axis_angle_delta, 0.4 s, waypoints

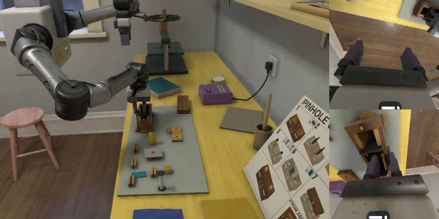R 447 -257 77, -1 0 -100, -100 5 1, 27. L 395 -10 322, 0 0 -100, 0 -100 0, 94. Base. Camera 507 -1302 607, 4 89 -46, 100 -6 -3

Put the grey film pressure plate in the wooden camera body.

right position: 0.0 0.0 0.0; rotation: 0.95 -0.27 -0.12 0.2; gripper: 7.0
left position: 0.0 0.0 0.0
base: 0.0 0.0 0.0
